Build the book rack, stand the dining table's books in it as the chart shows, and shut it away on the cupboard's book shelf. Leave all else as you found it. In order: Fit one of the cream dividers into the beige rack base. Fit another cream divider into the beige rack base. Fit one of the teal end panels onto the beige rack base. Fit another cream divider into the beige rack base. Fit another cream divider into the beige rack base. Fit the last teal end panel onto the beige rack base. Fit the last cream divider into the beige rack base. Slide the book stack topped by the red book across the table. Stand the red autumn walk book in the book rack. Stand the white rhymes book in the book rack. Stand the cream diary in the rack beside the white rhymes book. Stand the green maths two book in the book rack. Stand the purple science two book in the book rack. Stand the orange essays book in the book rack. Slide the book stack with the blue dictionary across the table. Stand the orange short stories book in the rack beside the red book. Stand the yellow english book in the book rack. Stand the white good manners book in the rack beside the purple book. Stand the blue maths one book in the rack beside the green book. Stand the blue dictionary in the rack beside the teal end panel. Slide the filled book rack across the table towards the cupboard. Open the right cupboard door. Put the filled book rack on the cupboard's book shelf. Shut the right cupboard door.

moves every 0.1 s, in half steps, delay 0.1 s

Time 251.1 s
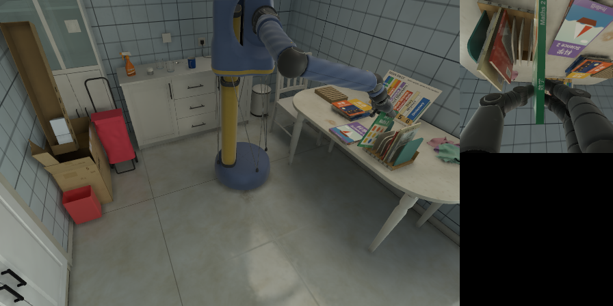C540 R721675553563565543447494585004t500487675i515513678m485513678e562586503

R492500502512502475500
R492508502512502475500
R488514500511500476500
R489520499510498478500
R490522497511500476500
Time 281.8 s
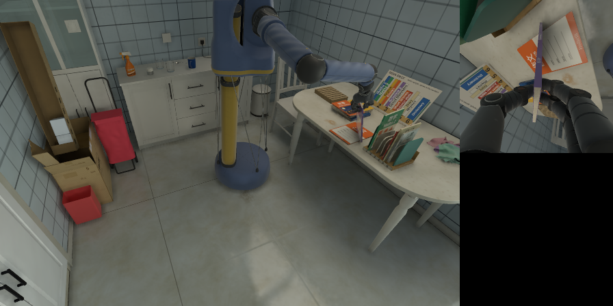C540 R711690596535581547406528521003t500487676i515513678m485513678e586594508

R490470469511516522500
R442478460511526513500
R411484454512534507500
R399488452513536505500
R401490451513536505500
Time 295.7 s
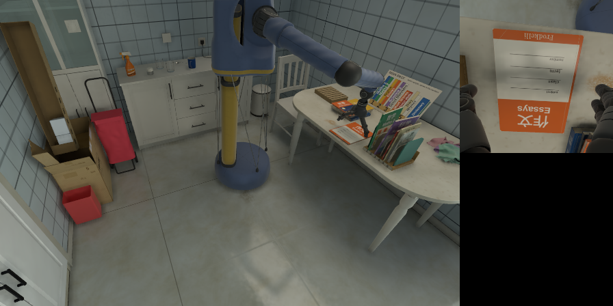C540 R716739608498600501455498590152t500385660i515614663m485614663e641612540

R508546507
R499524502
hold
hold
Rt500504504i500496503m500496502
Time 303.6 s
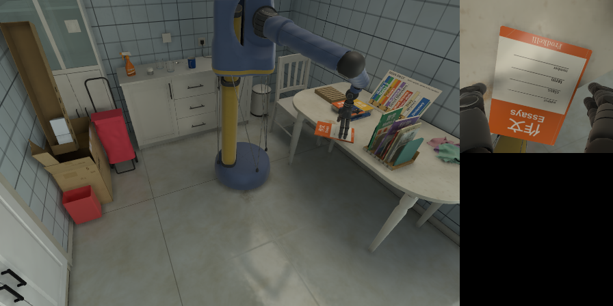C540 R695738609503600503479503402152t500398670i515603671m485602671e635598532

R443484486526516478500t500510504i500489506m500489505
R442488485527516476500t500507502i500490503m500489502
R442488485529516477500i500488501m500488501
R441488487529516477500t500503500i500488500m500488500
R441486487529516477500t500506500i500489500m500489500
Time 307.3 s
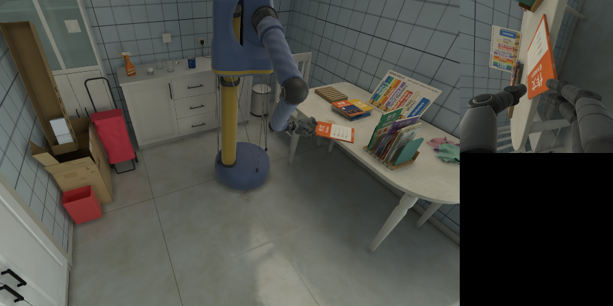C540 R647738607587531539478594473035t500470677i515527678m485528678e574624511

R485522519515520481500
R494518515513516485500i500502500
R499514513511512488500e487566532
R500512512509512489500e460560526
R510516510510514487500e445564529
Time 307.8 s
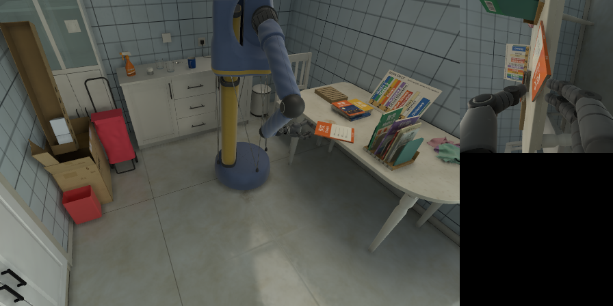C540 R645743611595513528489599489035t500470677i515528678m485528678e576648522

R523520508512516486500e445570536
R534522510512514486500e448570539
R541516509509512492500e462554531
R547506510505508496500e475532520
R551500511e484518512
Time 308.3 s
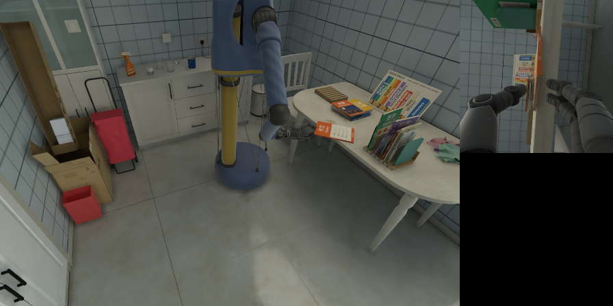C540 R650748613598501519499600498035t500470677i515528678m485528678e563664530

R546498508e487508507
R527498506e492502502
R510496503
hold
Rt500504500i500496500m500496500
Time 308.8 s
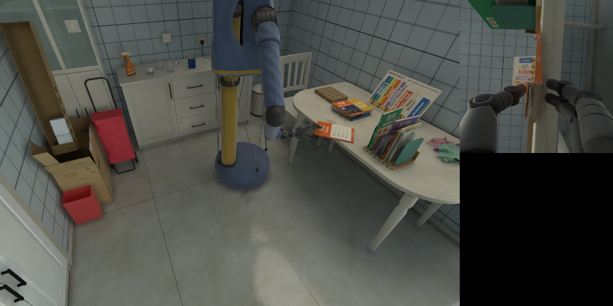C540 R661749614599500516500600500035t500470677i515528678m485528678e560667532

Rt500505500m500495500
Rt500505500i500496500m500495500
Rt500505500i500496500m500495500
Rt500505500i500496500m500495500
Rt500505500i500496500m500495500
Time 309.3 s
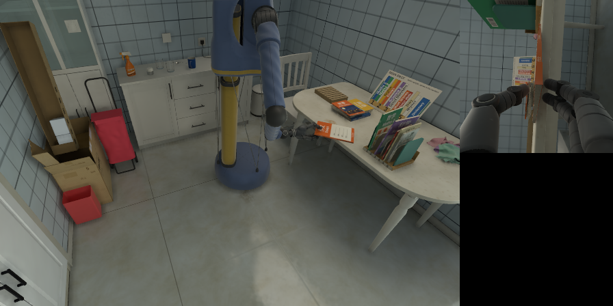C540 R661749614599500516500600500026t500475676i515524678m485523678e561667532

Rt500505500i500496500m500495500
Rt500505500i500496500m500495500
Rt500505500i500496500m500495500
Rt500505500i500496500m500495500
Rt500505500i500496500m500495500
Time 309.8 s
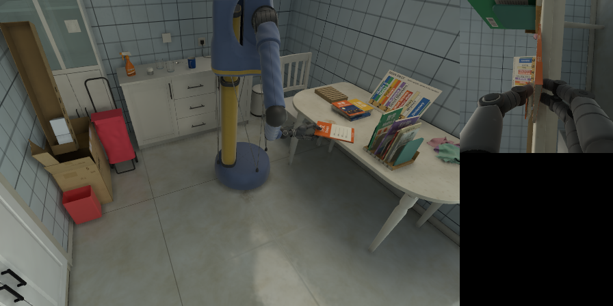C540 R661749614599500516500600500010t500484676i515517678m485515678e561667532

Rt500499500i500496500m500500499
Ri500495500m500500499
Rt500506498i500498499m500495498
Rt500515494i500493496m500488496
Rt500522490i500487494m500483494
Rt500522489i500484493m500482493
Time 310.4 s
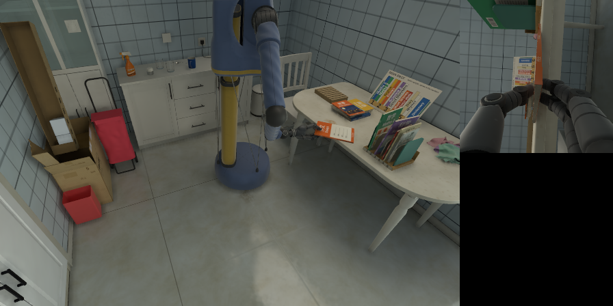C540 R661749614599500516500600500005t500486677i515514678m485513678e561667532

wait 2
R503466499507500513500e480462470
R506434497512500527500e474418440
R510414494515500534500e488388427
R514412496515500534500
R520414493515500534500
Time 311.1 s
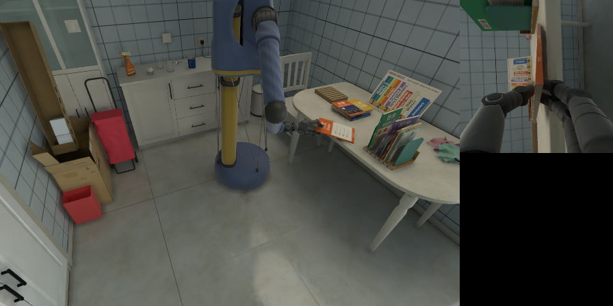C540 R662739614598515516484598507003t500488676i515513677m485513678e558654523

R526418491515498534500
R529420489515498534500
R533422486515498534500
R537426484515498534500
R539430483515500534500
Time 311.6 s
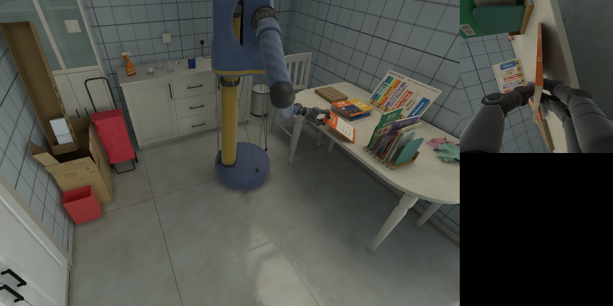C540 R669720611589542520455587519003t500488676i515513677m485513678e559623509

R542436482514500533500
R543440481514498533500
R546444480513498530500
R549446477513500530500
R552450477514500533500
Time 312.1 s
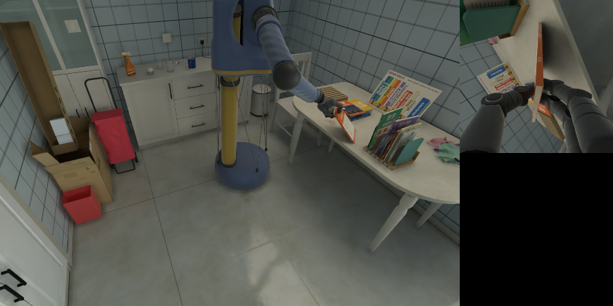C540 R680705607574562527432568528003t500487676i515513677m485513678e559599504

R559452473514500536500
R564456472514498536500
R567458471514500536500
R570460470514500536500
R571460471514500536500e579528515
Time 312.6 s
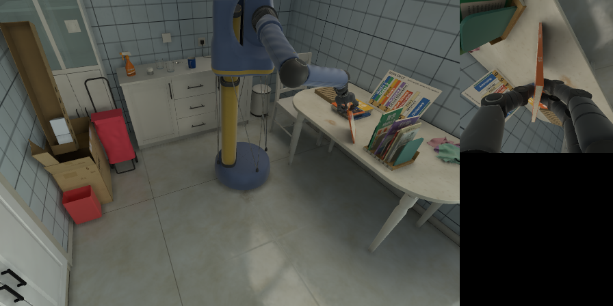C540 R695695600552577536416541535003t500487676i515513677m485513678e567598505

R561462470515502534500e576520515
R532464468516508529500
R493472464515516522500
R447478459514526512500
R418484454515532506500
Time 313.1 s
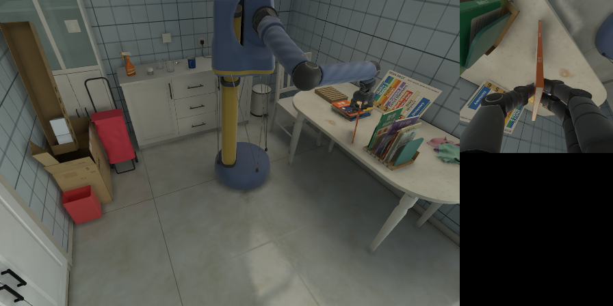C540 R705688592532583545411511543003t500487676i515513677m485513678e579601507

R408486451515534502500
R414488445515534502500
R426490435515532502500
R438492423513530501500
R449494411510526499500
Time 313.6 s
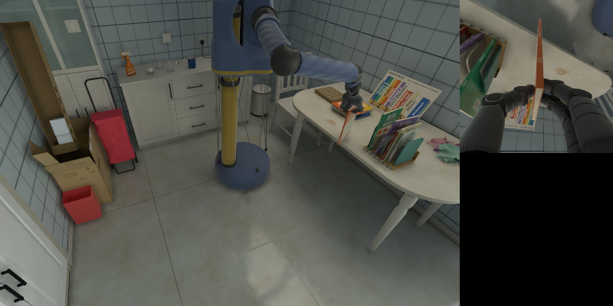C540 R685686577542579544427501569003t500487676i515513677m485513678e552582503

R458494403505524498500
R464494397505524498500
R471494396506524497500m500481492e448458510
R483494396506524494500
R496494401506522494500
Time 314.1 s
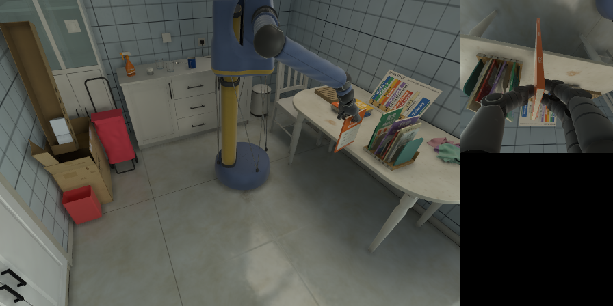C540 R675685551552577538445496583003t500487676i515513677m485513679e534565505

R509498418505518496500
R519498437503514495500
R516498459502510497500
R510494474500508496500
R503494486
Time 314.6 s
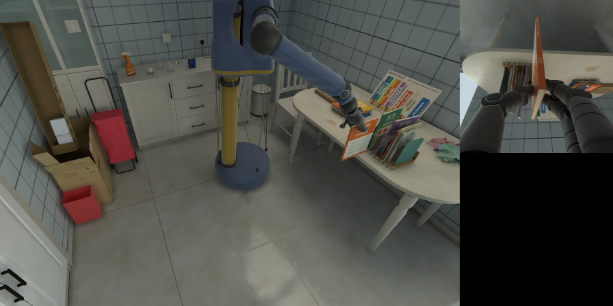C540 R678686531559573533457494590003t500487676i515513677m485513679e532563505

R501494494
hold
hold
R532480520
R563468535
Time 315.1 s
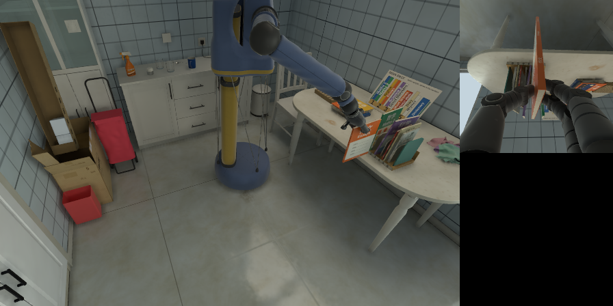C540 R679686529561573532459494591003t500487676i515513677m485513679e532563505

R573472537500498500500
R561482525498496499500
R551490520499496497500
R546492517
R546494517501496498500
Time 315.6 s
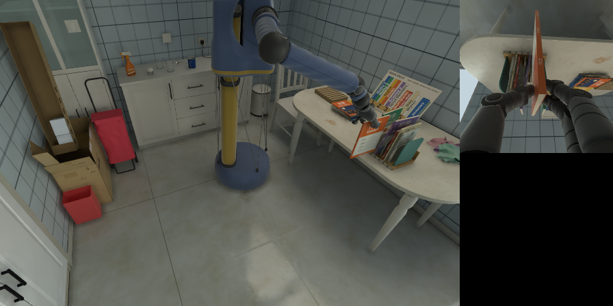C540 R694682535560573532457495590003t500487676i515513677m485513679e542573503

R548500516
R556506515500494500500t500521490i500486494m500480490
R559510517500492500500
R562512517498492499500
R558512515498494499500
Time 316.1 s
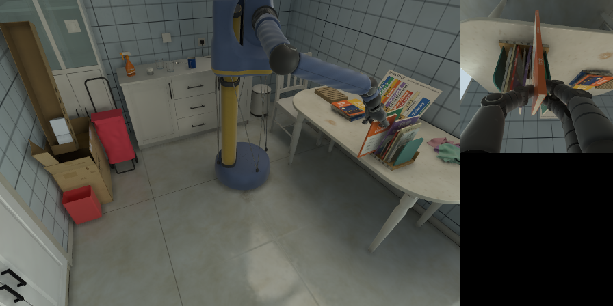C540 R709683539558573536453494588003t500487676i515513677m485513679e554584503

R542506515499496502500
R527500513498498503500
R519498511496498503500
R516500509496498503500
R511502509
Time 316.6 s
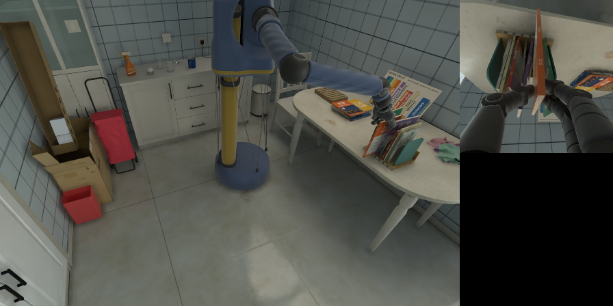C540 R720686542555575537449495586003t500487676i515513677m485512679e566593504

R507502508
hold
R500502504500500500500
hold
hold
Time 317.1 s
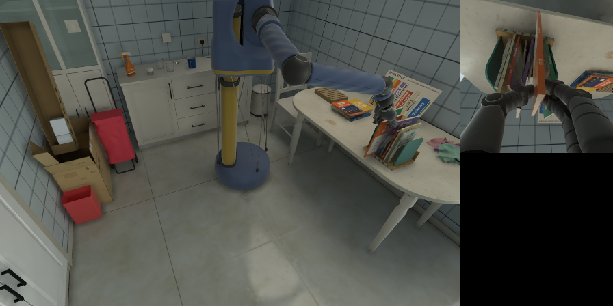C540 R722686543554576537449495586003t500487676i515513677m485512679e568595504

R500496504
R502492505
R505492507
R508492509
R505496507
